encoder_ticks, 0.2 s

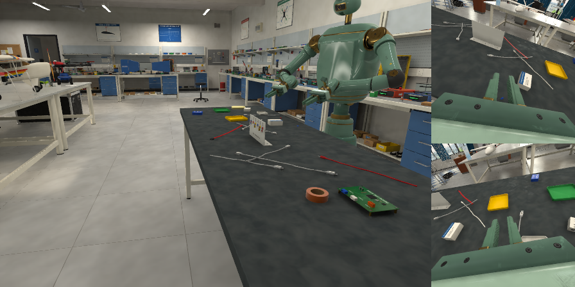R joints 33 41 -69 114 -2 -79 -74, 502 -172 138, 91 -1 -41, -1 -100 -1, 19. L joints 32 45 -69 115 -4 -75 -73, 497 194 138, 92 -1 -40, -1 -100 1, 19. Torso joints 402. Base. Camera 1567 1366 354, -39 -88 -29, -91 40 0
2421,2513,1263,3343,2023,1151,1209,19,2411,2561,1265,3361,2001,1195,1213,19,402,0,0,2048

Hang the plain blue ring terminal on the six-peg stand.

2421,2514,1263,3345,2023,1151,1210,19,2411,2560,1265,3363,2001,1192,1213,19,402,0,19,2054
